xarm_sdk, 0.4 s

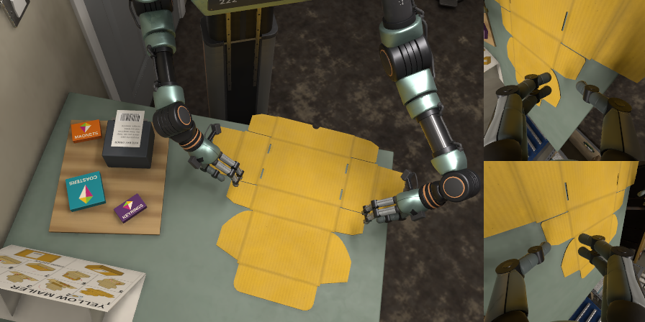R 305 -113 70, 38 48 -79, 48 62 61, 42, tips 0 -30 145, 12 29 146, -12 29 146. L 487 229 70, -8 -61 -78, 11 78 -62, 37, tips 0 27 145, 12 -28 146, -12 -28 146. Base. Camera 843 -203 1278, -43 10 -90, 20 98 1
right.set_servo_cartesian([304.6, -113.3, 70.3, 142.2, 0.2, 142.0])
right.set_gripper_position(282)
right.move_thumb(0.0, -29.7, 145.2)
right.move_index(11.5, 29.2, 146.4)
right.move_middle(-11.5, 29.2, 146.4)
left.set_servo_cartesian([487.4, 229.5, 70.2, -141.7, 0.1, 172.3])
left.set_gripper_position(252)
left.move_thumb(0.0, 26.7, 144.8)
left.move_index(11.5, -27.8, 146.3)
left.move_middle(-11.5, -27.8, 146.3)
base.move(0.0, 0.0, 0.0)

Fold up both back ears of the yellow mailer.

right.set_servo_cartesian([304.7, -114.3, 70.6, 142.2, 0.0, 142.0])
right.set_gripper_position(269)
right.move_thumb(0.0, -29.5, 145.6)
right.move_index(11.5, 27.8, 147.1)
right.move_middle(-11.5, 27.8, 147.1)
left.set_servo_cartesian([487.5, 228.0, 70.1, -141.9, -0.1, 172.4])
left.set_gripper_position(264)
left.move_thumb(0.0, 28.7, 145.9)
left.move_index(11.5, -27.8, 147.3)
left.move_middle(-11.5, -27.8, 147.3)
base.move(0.1, 0.0, 0.0)
